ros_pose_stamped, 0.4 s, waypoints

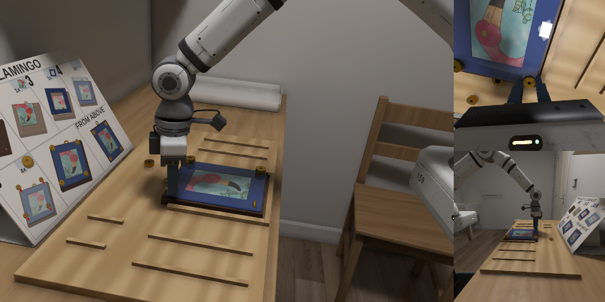R 680 12 58, 1 0 -100, -24 97 0, 23. Camera 543 618 444, 5 -90 -44, -99 -9 8
pose: {position: {x: 0.6803, y: 0.0117, z: 0.0579}, orientation: {x: -0.121, y: 0.993, z: -0.001, w: 0.003}}
gripper: {position: 0.0234}

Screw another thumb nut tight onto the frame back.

pose: {position: {x: 0.6799, y: 0.0122, z: 0.0582}, orientation: {x: -0.481, y: 0.877, z: -0.001, w: 0.001}}
gripper: {position: 0.0344}
